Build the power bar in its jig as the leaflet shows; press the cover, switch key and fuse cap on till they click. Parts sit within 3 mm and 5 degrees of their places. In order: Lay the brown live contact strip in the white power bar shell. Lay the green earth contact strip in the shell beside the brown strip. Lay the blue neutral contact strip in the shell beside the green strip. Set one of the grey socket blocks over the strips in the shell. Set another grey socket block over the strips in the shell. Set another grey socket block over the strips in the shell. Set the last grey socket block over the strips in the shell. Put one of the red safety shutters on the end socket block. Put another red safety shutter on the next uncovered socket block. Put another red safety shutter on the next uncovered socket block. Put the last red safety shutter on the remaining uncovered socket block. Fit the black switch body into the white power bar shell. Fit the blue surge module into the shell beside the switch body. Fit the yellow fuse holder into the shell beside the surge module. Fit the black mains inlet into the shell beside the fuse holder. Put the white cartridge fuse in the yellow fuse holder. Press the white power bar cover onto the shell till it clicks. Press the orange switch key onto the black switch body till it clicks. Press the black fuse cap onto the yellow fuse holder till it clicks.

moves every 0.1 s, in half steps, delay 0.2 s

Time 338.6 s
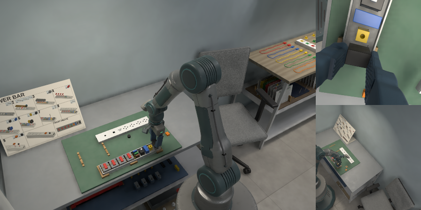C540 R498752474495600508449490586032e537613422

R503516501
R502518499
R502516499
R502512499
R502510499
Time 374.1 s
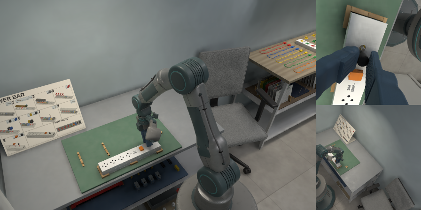C540 R492749462512597478549475416016e528618427

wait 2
R509500503
R516502509501500502500
R515504507
R507506503
R502506499
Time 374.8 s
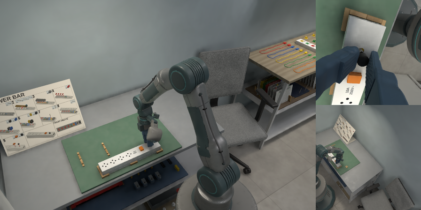C540 R494750463512597478549475416016e529618428

R499506498
R501504497
R502504499
R502504499
R502506499
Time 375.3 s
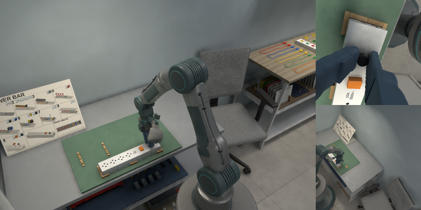C540 R494752464512597479549475416016e528619429

hold
hold
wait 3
R502506499
R502514499503500501500
R502520499
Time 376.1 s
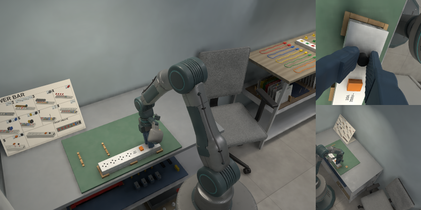C540 R494753464512597479549476416016e527619430

R502526499
hold
R502526499
hold
R502524499
R502516499
R502506499
R502500499
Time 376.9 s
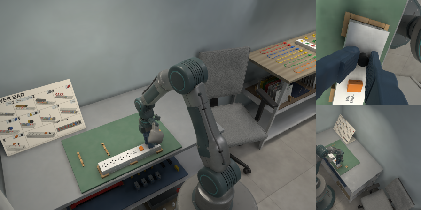C540 R494753464511597480549477416015e527619430

R502496499
R502494499
hold
R502498499
R502500499
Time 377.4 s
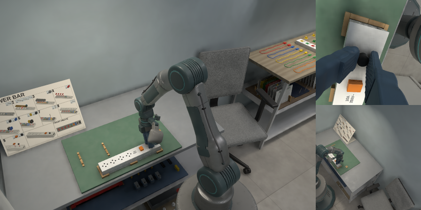C540 R494753464512597480549476416016e528619429

hold
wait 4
R502500499500500500510
R502500499500500500504
hold
hold
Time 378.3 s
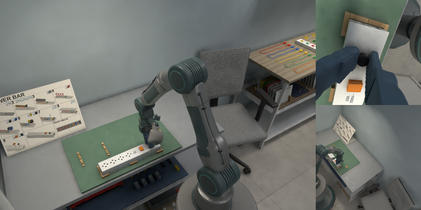C540 R494753464512597480549477416016e528619429

hold
hold
R500488500
R502470499
R502444499
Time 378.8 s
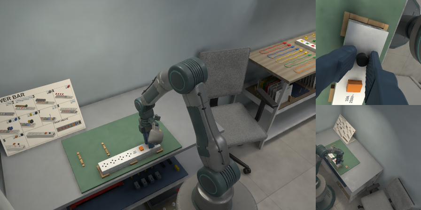C540 R494753464512597480549476416020e528619429

R503418498
R502402499
R502398499
R502408499
R502424499
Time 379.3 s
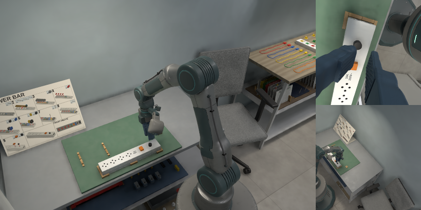C540 R494735464511597480549477416020e535613421

R501450497
R501476497
hold
hold
R500498500500500500540
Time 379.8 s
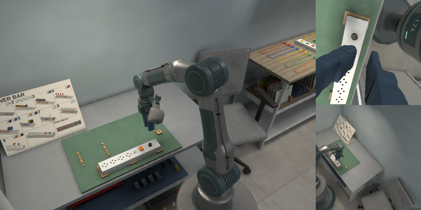C540 R494721464511597480549477416020e540610414

R502498499500500500540
R502498499500500500540
R502498499500500500540
R502498499500500500526
hold
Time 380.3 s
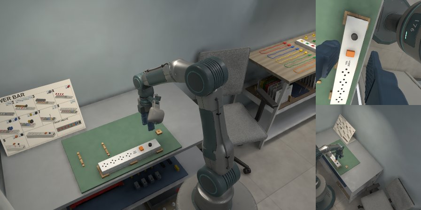C540 R494721464512597480549476416057e540610414

hold
hold
hold
hold
hold
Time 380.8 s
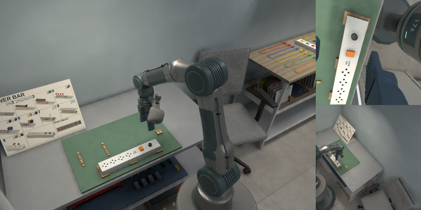C540 R494721464512597479549476416070e540610415

hold
hold
hold
hold
hold
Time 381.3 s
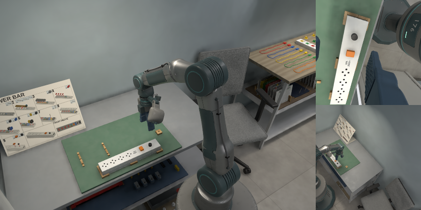C540 R494721464512597479549476416070e540610415

done
